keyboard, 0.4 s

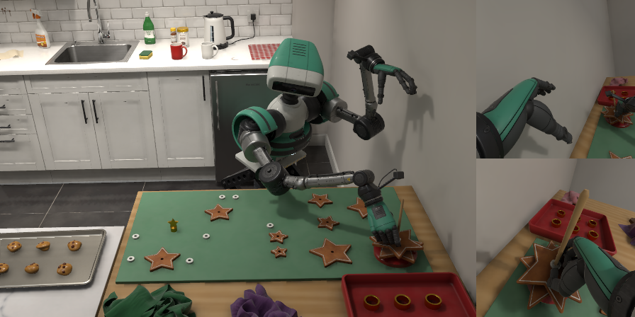R 462 1030 1294, 43 90 -1, -2 0 -100, 9, tips 18 30 106, 18 65 107, 6 44 67, -10 41 61, -22 41 55. L 516 702 1675, 9 77 -63, -64 53 56, 96, tips 15 12 123, 21 -106 124, 4 -106 125, -12 -107 122, -28 -104 102. Base. Camera 1093, -1 49 87, 100 3 0

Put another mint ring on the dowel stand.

R> a3 r10 z15 thumb -1 -10 0 index -1 9 0 middle 0 0 5 ring 0 -1 3 little 0 -2 3
